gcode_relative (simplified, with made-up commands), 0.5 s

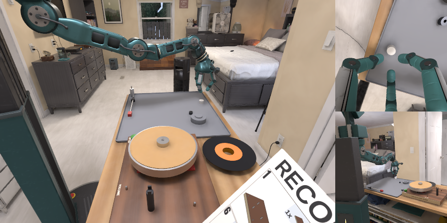R 714 -149 89, 1 0 -100, -86 51 -1, 33, tips 0 -25 153, 21 12 153, -21 12 152. Base. Camera 115 -830 423, 43 77 -47, 87 -49 -1

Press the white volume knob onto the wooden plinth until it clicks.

G91 G1 X0.5 Y0.2 Z-30.7
